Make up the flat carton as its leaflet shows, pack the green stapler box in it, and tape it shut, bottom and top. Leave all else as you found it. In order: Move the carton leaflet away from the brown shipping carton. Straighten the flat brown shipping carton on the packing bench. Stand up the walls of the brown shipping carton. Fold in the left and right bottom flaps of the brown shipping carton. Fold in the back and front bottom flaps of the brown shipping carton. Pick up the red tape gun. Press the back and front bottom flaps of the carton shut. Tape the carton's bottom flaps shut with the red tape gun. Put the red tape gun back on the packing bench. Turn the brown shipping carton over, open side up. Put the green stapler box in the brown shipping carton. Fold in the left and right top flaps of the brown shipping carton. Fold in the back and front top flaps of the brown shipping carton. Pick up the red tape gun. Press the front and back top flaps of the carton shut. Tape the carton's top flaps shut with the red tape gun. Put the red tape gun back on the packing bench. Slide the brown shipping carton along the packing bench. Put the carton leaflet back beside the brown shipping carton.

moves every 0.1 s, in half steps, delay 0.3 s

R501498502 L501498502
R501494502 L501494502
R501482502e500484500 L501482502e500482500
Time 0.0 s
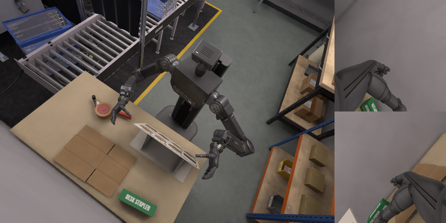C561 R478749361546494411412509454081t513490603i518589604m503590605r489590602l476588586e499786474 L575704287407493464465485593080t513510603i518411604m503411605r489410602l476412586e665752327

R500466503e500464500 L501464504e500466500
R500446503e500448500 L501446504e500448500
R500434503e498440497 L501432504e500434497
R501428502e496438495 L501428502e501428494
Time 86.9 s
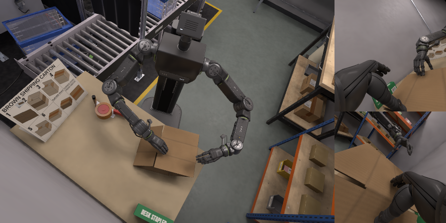C561 R537769328520597489586477455081t513490603i517589604m503588606r490590602l477587586e461734401 L593749311431572495564564543080t513511603i517412605m503410605r489410602l476412586e665731390

hold
hold
R497494503 L499496504496504499500
R495490505500500498500 L501496506491508498500
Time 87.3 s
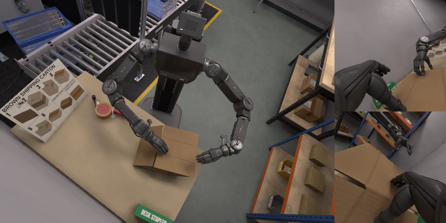C561 R537769328520597489586477455081t513490603i517589604m503591605r490590602l477587586e461734401 L592749312431572495564564543080t513511603i517412605m503410605r489410602l476412586e665731391

R491480506497500497500m500499500 L504496509485516497500
R485474508496500493500 L503498514479524497500
R473466508494500491500m500499501 L500500518475530498500
R464462511493500487500 L493500522471534499500
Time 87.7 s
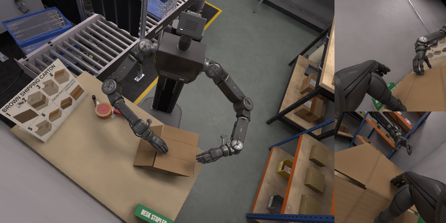C561 R536768329521597489586476455081t512490603i517589604m503591605r490590602l477587586e461734401 L593748312431572495566565538080t513511603i517412605m503410605r489410602l476412586e665731390

R450460514492500485500e460492532 L487506522473532498500
R443462518492500485500 L480510521477530497500
R439466519493500487500 L476516518483522498500
R439472519495500487500 L475518516
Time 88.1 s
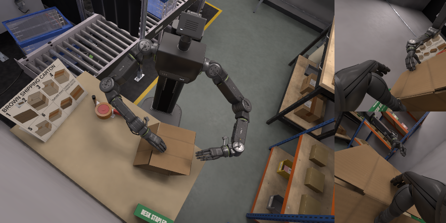C561 R531762330526595485584470455081t512489603i517589604m503590606r490590602l477587586e456734405 L592749315431572496571568516080t513511603i517412605m503410605r489410602l476412586e662733388

R443478518495500489500 L478518511494506499500
R448484516496500491500 L483514508
R456488513496500493500
R464492511497500495500 L495504503
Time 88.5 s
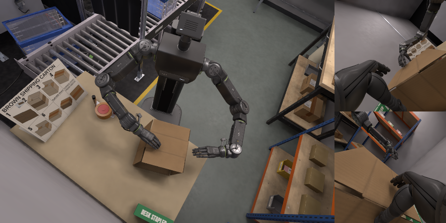C561 R522757332533593482582462457081t512489603i517589604m503590606r490590602l477587586e449733412 L589752317431573497573569504080t513511603i517412605m503410605r489410602l476412586e660736387

R469494509
R471496509497500497500
R471496509497500495500
R468494512
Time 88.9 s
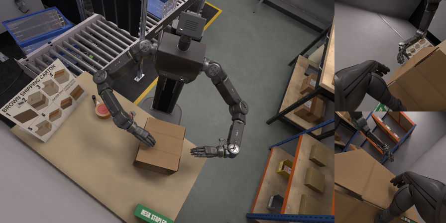C561 R516756334536591480580459457081t512489603i517589604m503590606r490590602l477587586e446733416 L588753317431573497573569503080t513511603i517412605m503410605r489410602l476412586e659736387

R456490515496498493500
R443488520496496491500
R426484524494492485500
R413484531491490481500
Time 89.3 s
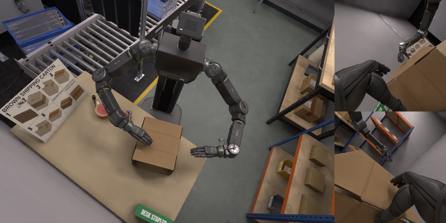C561 R511755335539590479579456458081t512489603i517589604m503590606r490590602l477587586e444734420 L588753317431573497573569504080t513511603i517412605m503410605r489410602l476412586e659736387

R403494542491486478500e481510550
R399508549490486474500e486516553 L499502504502500500500
R404528554491488471500e490522554 L497516513504500501500
R418546554495496470500e496528552 L493532524509500502500
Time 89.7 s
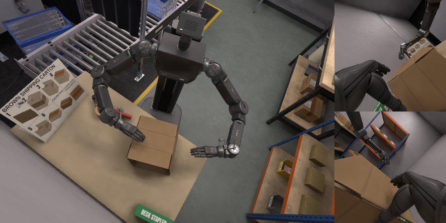C561 R498753339548585477577447464081t512490603i517589604m503590606r490590602l477587586e441735427 L587753317431573497573569504080t513511603i517412605m503410605r489410602l476412586e659736387

R441564547504508472500e500530551 L490556535515500501500
R464572537511516477500 L488570544519500502500
R482566527515520484500 L488570544519500502500
R494550518512518489500 L490558537516500500500
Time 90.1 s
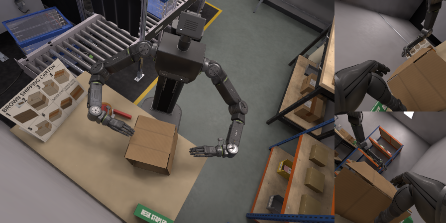C561 R485758347561575476568434468081t512490603i517589604m503590606r490590602l477587586e440739436 L587757320431572500572569506080t513511603i517412605m503410605r489410602l476412586e659738388

R498530511 L495536524
R501514506503506497500
L499506506
hold
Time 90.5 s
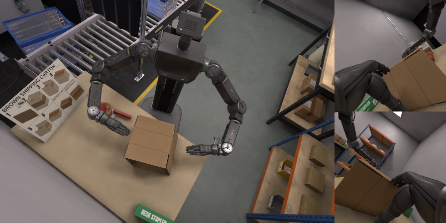C561 R483767350565572475559432458081t512490603i517589604m503590606r490590602l477587586e440742442 L585767326431572506572568513080t513511603i517412605m503410605r489410602l476412586e660741391

hold
hold
R502504508507500496500 L498504509507500502500
R505512513516500490500 L495512515517500502500
R509524522528502481500 L490524527534500504500
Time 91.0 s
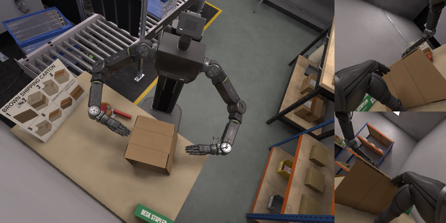C561 R483768350565572475559432456081t512490603i517589604m503590606r490590602l477587586e440743442 L585768327431572507572568513080t513511603i517412605m503410605r489410602l476412586e660741391

R516536531541502472500 L487536538549498507500
R519544537552500467500 L480544546562500508500
R521550538555498464500e521530501 L477550549567500506500
R526550531554496467500 L471550544563504507500
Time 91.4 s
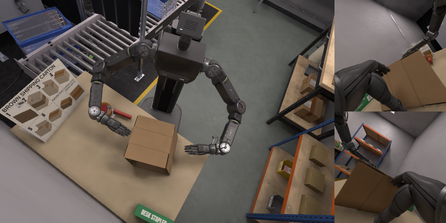C561 R484771353571569484553433447081t512490603i517589604m503590606r490590602l477587586e441744443 L583771330429569517571567524080t513511603i517412605m503410605r489410602l476412586e659743392

R529548520548492470500 L469548534557508505500
R534540506538486477500 L466538522544514504500
R534528496527482483500 L466528512531520501500
R531516491516480490500 L469516507516520500500
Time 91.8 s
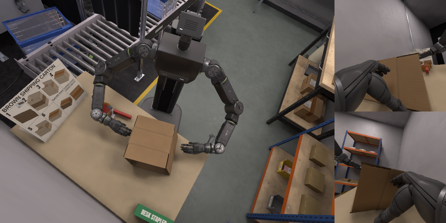C561 R488779359583556504542443430081t512490603i517589604m503590606r490590602l477587586e444748442 L579779338427555540568558545080t513511603i517412605m503410605r489410602l476412586e656747392

R525508492507482496500 L472508505508518500500
R517502494 L482502502
R512500497500492500500 L488500503500508500500
Ri501503499
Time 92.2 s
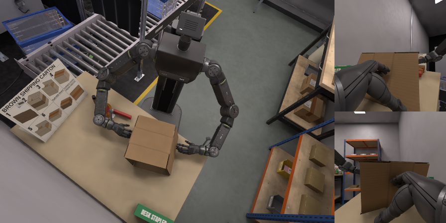C561 R493782358585548519545448427081t512490603i517589604m503590606r490590602l477587586e449751435 L574782340431548555573552545080t513511603i517412605m503410605r489410602l476412586e649749388

Lm500497500
Ri501507497
Ri501508497 Lm500496500
Ri501510496 Lm500495500r500498500
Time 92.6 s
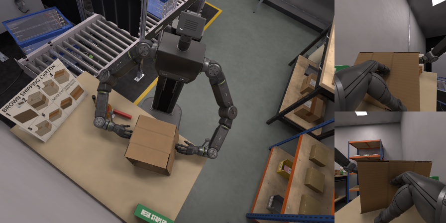C561 R494782358585548521547448429081t512490603i517584606m503590606r490590602l477587586e450752433 L573782339432548556573552544080t513511603i517412605m504413605r489411602l476412586e647750386

Ri501511496m500500499
Ri501512495m500501499 Lm499494500
Ri501513495 Lm499493500
Ri501513495 Lr500498499
Ri501514494 Lm499493500r500497499
Ri501513494 Lm499492500
hold
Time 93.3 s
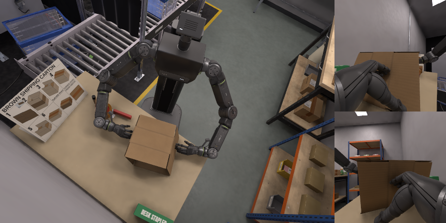C561 R494782358585548521547448429081t513490603i518585606m503590605r490590602l477587586e450752433 L574782339432548556573553544080t513511603i517412605m504413605r489411603l476412586e647750386

Lm499491500
hold
Lm500490499
R509494502 L492498508501504498500r500501500
R509486502502498501500 L492490508503504497500m500489498r500502500
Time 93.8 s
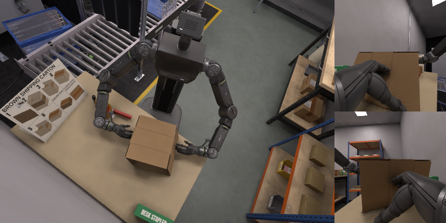C561 R493782358586547521547448429081t513490603i518589604m503590605r490590602l477587586e450752433 L574782339432547556573553544080t513511603i517412605m503413606r489408602l476412586e647750386

R509472502506498501500 L492476508508502498500
R509458502510500500500 L492460508510502498500m500488498
R509442502518500496500i500507497 L494442508518500498500
R509428504524502490500i500505497e476472510 L494428508526500498500m501488498
R509420504534504486500i500504498e474470510 L494420508537498499500
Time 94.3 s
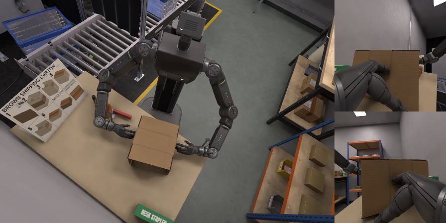C561 R494779358586546522546449427081t512490603i518593603m503590605r490590602l477587586e449751434 L573779339432546558573551546080t513511603i517412605m503412606r490410602l476412586e649749387

R512418505541504482500i501502499e475472514 L492416508545496499500i501498499m501488497
R511420504548506478500i501501500m500501501e483484516 L492418508553494498500
R511424504552508477500i501500500e492496516 L491424506557492497500i500498499m502489497
R511432502554508477500i502500500e498506519 L491430506557492497500i500498499
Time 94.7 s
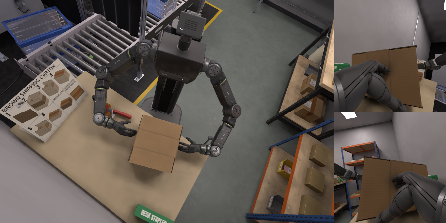C561 R494767358589536526541459418081t512490603i517594602m503589605r490590602l477587586e444746436 L573767340431536563572541556080t513511603i517412605m503410606r490410602l476412586e653744387

R510438500554508477500i502500500m500504500e504510516 L491438504557492497500
R510446498555508479500i502499500m499506499e506512515 L490444502559492496500m501493499
R509448496553510479500i502499501m499507499 L490448500559490496500m501495499
R509454494553510479500i502498501m499508499e496500511 L490452500559490496500e520466497
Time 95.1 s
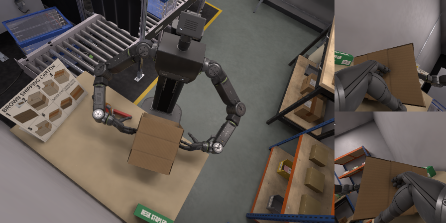C561 R495756358594517529532480407081t512490603i517592603m504585606r490590602l477587586e443746440 L572756340428517567569520569080t513511603i517414605m504406604r490410602l476412586e658739388

R508458492553510479500m499509499e496498509 L487458499558492494500m501497500e521444485
R506466492555508481500i501497501 L487466497558492492500m500499501e518420471
R505474488555508481500i501497501m499509499 L488474493558492492500m500499501e511400460
R507480486555508483500i501497501m499510498 L487480491557492490500m500499501e502392456
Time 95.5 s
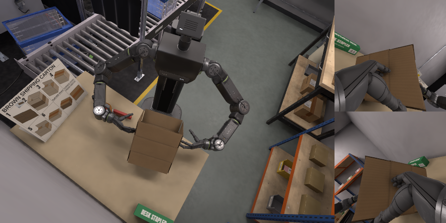C561 R495748357597498525525505403081t512490603i518592603m504586606r490590602l477587586e442746443 L571748339423497564564495576080t513511603i517414605m504405604r490410602l476412586e662733388

R507484486555508483500i500497501m499511498 L489484490557492490500m501499500e491392455
R509492486555508483500m499511498 L489492488557492490500m501498500e478394452
R506498484555508483500 L488500486557492488500e465396447
R506508482552506484500i499501500m500506500e494488493 L490510484553494489500e454406447
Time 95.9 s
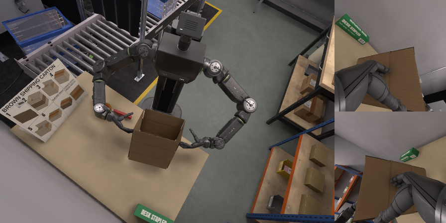C561 R495744354597483515520532408081t512490603i519589604m503589605r490590602l477587586e440742444 L570744336419482556559468574080t513511603i517414605m503410605r490410602l476412586e664717382

R506518484544504487500m500503501e499496488 L492518485545494489500e447422451
R507524488535502490500m500500502e503502485 L493522489533496492500e451448458
R507526494523500492500m499497502e507508486 L494524493521498495500
R508524498m499494502e507510488 L494524499512500499500m501495501
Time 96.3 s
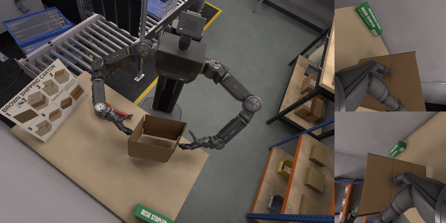C561 R494745350596472503519556420081t512490603i518589604m504598603r490590602l477587586e438739443 L569745333416471545553444563080t513511603i517414605m503411605r490410602l476412586e659702375

R508524500m499494502 L495524503
R505520503500500498500m499494502 L497520505502500501500
R499516506498502499500 L503516505500496502500
R490510511498508499500 L512510505499490502500m498497499
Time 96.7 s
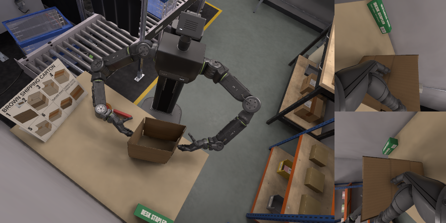C561 R494749349595470499520564425081t512490603i518589604m504592605r490590602l477587586e439740442 L569749332414470541550436559080t513511603i517414605m504409606r489410602l476412586e654699372

R479504515496516499500e500510535 L524506505497484503500
R476502518494520501500m500500499e500508541 L530502503494482501500m499503499
R475500516494518501500 L530500503494482501500m499503500e533512527
R482498512496514501500m501501499 L521500503m499503500e524510523
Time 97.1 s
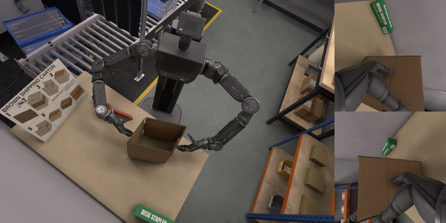C561 R493751350595469496517563424081t512490603i518589604m503589606r490590602l477587586e439741444 L570751332413469537548437561080t513511603i517414605m504407605r489410602l476412586e656701373

L513500501498492500500
Lm500501500
hold
hold
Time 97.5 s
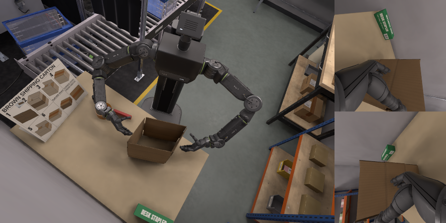C561 R490751351595470489510561421081t512490603i518589604m503590605r490590602l477587586e438742450 L574751332410469531544439566080t513511603i517414605m503410605r489410602l476412586e660703377

hold
R500500502
hold
hold
L502500501
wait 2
L500498502
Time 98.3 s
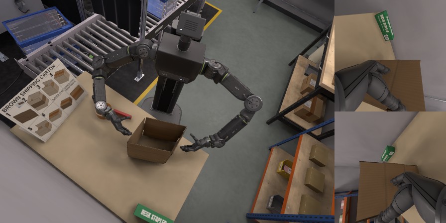C561 R490751351595470488510561421081t512490603i518589604m504590605r490590602l477587586e438742450 L574752332410469530543439567080t513511603i517414605m503410605r489410602l476412586e661703377

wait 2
L500496500495498497500
R500498502499498502500 L500496498488496495500
R499496502495498503500 L499492496475490490500
R498496500491496506500 L498488492459484483500
R498496500489496507500 L500486490447480476500
R498494500488496509500 L500484490439478469500
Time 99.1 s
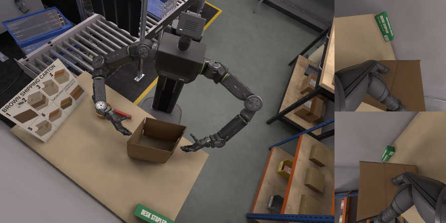C561 R490751351595470489510561421081t512490603i518589604m504590605r490590602l477587586e438742450 L574751331409472530541441569080t513511603i517414605m503410605r489410602l476412586e662703378

R496494501488496509500 L500482492439478461500
R496492501486496512500 L501480496440478455500
R494492501486496512500 L500480500444482448500
R495492503486496512500 L499482502449486442500
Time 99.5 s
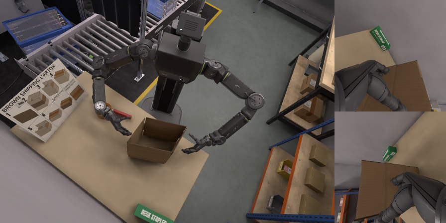C561 R489751351596473492509557418081t512490603i518589604m504590605r490590602l477587586e439742449 L574750329403493525526459587080t513511603i517414605m503410605r489410602l476412586e667704384

R495494503485496514500 L499482506454490437500
R495494503485496514500 L502482508459494432500
R495492503483496516500 L504482507465500430500
R493490504481494517500 L502480508472508426500
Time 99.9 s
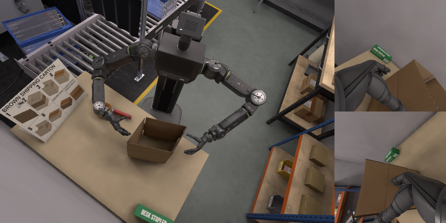C561 R488750351598479496508551414081t512490603i518589604m504590605r490590602l477587586e439742448 L573748328404527513508482598080t513511603i517414605m503410605r489410602l476412586e671708390

R493490504478494518500 L502484510478516427500
R491490504476492520500 L501484512484522426500
R493488504473490523500 L503486512487532429500
R493486506467486526500 L505488511492540434500
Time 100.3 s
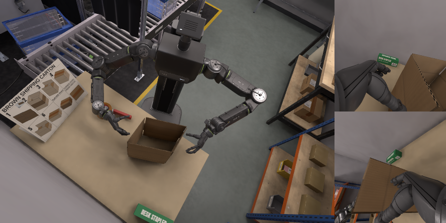C561 R488749352599488501506543410081t512490603i518589604m504590605r490590602l477587586e438741448 L574747329422563505505499600080t513511603i517414605m503410605r489410602l476412586e671705390

R493486504462484530500 L511490510494550442500
R493486504457480533500 L512492507496558450500
R495486503451476536500e504496474 L514494505495566460500
R494484501446472540500 L513494503493570473500
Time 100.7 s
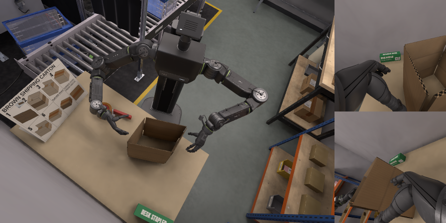C561 R486748352600501507507529404081t512490603i518589604m504590605r490590602l477587586e438741447 L576746330453588510522500598080t513511603i517414605m503410605r489410602l476412586e667700385

R496484501442470541500 L515496503492570483500
R498484499440468541500 L515498501488570495500
R500484498439466539500 L512500499484568504500
R501486498439464539500 L510500498482566510500
